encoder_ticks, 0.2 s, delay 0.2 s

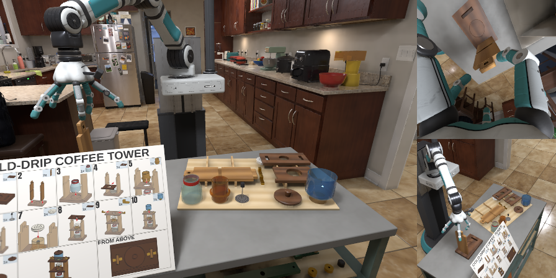R joints 34 40 73 0 65 54, 604 -370 313, 3 -2 -100, 3 -100 3, 158, tips 0 -118 127, 41 -13 147, 69 95 129, -69 95 129, -40 -13 147. Torso joints 776. Base. Camera 1380 -133 502, -91 19 -37, 21 98 -2
2437,2506,2875,2047,2784,2663,158,0,-118,127,41,-13,147,69,95,129,-69,95,129,-40,-13,147,776,0,0,2048

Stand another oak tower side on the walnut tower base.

2365,2328,3218,2055,2421,2762,158,0,-118,127,41,-13,147,68,94,130,-69,95,129,-40,-13,147,776,0,0,2048
